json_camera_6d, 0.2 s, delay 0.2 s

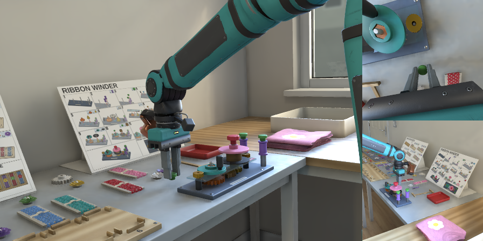R -24 134 970, 6 99 14, -66 15 -74, 22. Camera 311, -6 -99 -15
{"arm": {"position": [-0.024, 0.134, 0.970], "rotation": [0.751, 0.046, -0.659, -0.658, 0.146, -0.739], "gripper": 0.022}}

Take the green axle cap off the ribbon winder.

{"arm": {"position": [-0.028, 0.154, 0.974], "rotation": [0.751, 0.056, -0.658, -0.658, 0.148, -0.738], "gripper": 0.037}}
